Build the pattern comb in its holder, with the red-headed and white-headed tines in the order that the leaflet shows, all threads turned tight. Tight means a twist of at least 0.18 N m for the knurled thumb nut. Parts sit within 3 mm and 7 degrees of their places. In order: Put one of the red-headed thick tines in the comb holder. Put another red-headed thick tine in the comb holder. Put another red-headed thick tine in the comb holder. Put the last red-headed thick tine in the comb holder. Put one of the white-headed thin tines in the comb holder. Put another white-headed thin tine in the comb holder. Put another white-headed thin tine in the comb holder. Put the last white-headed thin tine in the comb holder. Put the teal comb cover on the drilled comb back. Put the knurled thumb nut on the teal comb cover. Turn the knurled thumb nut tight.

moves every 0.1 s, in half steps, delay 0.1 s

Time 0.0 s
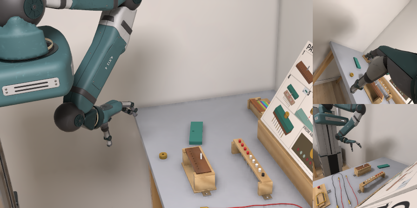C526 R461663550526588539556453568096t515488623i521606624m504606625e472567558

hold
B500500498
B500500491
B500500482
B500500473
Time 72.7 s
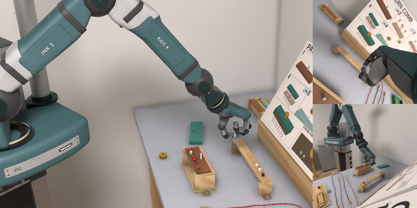C526 R537674545501600500596499529000t518536606i519555607m507544564e456553517

R401504521499490503500
R412504520501490502500
R426502519501492502500
R445502515501494502500
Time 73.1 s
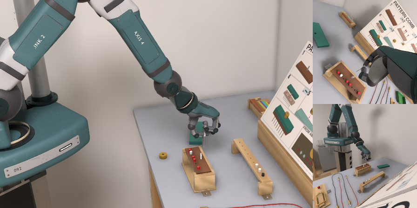C526 R519674548501600500594499535000t518536606i519555607m507544564e449547518

R465502509501496502500
R483502507
hold
R498500501
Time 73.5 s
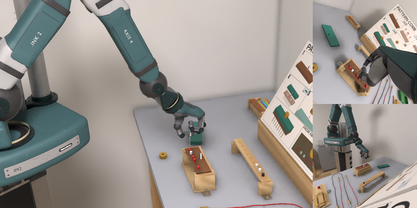C526 R513675550500600500593500537000t518536606i519555607m507544564e447545519

hold
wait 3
R496508498
R494518494
R498520494
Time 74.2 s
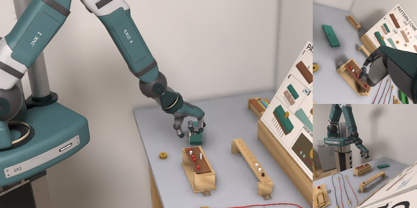C526 R512676550500600500593500537000t518536606i519555607m507544564e448546520

R507518496500500500500
R508514497
R508512497500500500500
R506510498
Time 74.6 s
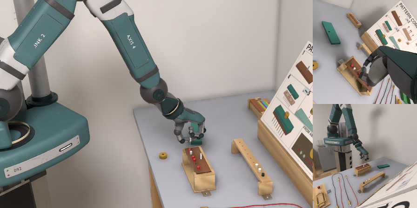C526 R513680549500600500593500537000t518536606i519555607m507544564e451549520

R506506498500502500500
R504504499
R502506499
R502506499
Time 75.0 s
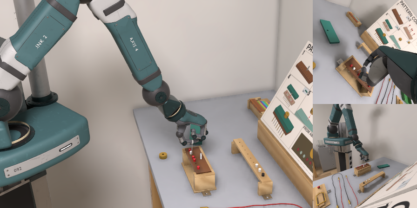C526 R514681549500600500593500536000t518536606i519555607m507544564e452550520

R502504499
R500504500
R500504500
R500504500
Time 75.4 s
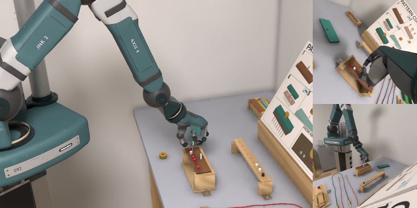C526 R515682549500600500593500536000t518536606i519555607m507544564e453551521

hold
hold
hold
R494500499t500504498i501496498
R492502498m500501499
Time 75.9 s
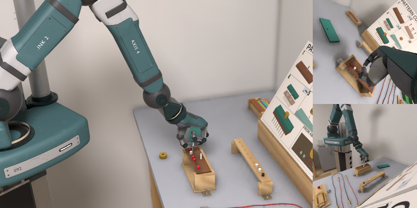C526 R514683549500600500593500536000t518536606i519555607m507544564e453551521

R494508499
R499514498t500504499
R500518500t500502499i500498499
R500522500t500501500m500499502
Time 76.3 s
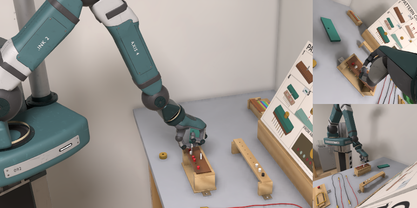C526 R514685549500600500593500536000t517536606i519554607m507545563e454553521

R500522500m500499503
R500522500m500499503
R500520500t500502499
R500516500
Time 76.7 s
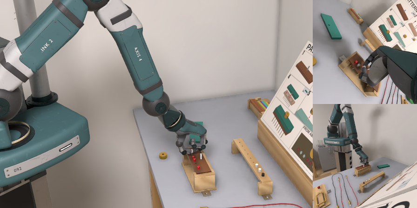C526 R514690549500600500593500536000t517535606i519555607m507544566e457556522

R497510499
hold
R500500500
hold
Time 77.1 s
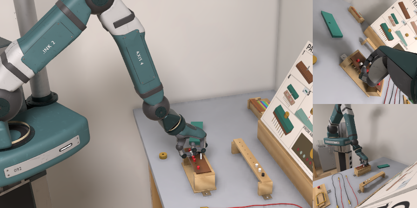C526 R514692549500600500593500536000t517535606i519555607m507544567e458557523

Ri500499499m500500501
Rt500501500i500499500
Rt500499500i500501500m500500499
Rt500496501i500503500m500500499
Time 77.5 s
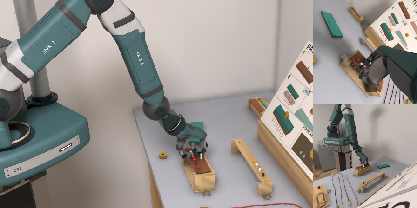C526 R514692549500600500593500536000t517535607i519555607m507544567e458557523

Rt500496501i500503500
Rt500497500
Rt500500499i499503500m500500504
R500498500i499503500m500500506
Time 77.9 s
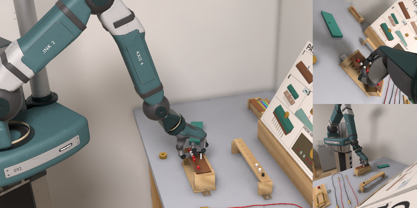C526 R514692549500600500593500536005t517531607i519558607m507544566e458557523

R500494500m500500506
R499476498m500499503
R503460498m499500502
R528458491500504500500
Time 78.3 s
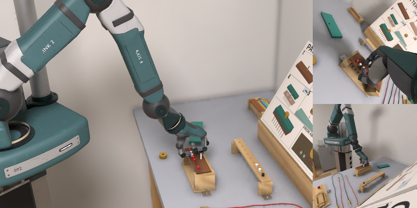C526 R514688548500600500593500536005t517532606i518561607m507543573e455554521

R557466484500508500500
R580482475500510500500m500500501
R594500471500512500500
R599506468500512500500
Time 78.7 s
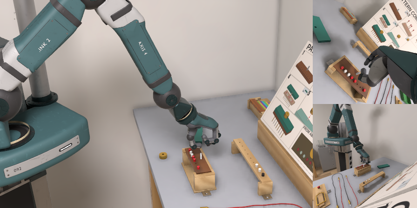C526 R527682545500600500595500531005t517532606i518561608m506543574e459556518

R599506468500510500500
R599506468499510498500
R596510467501510497500
R580522473501508497500
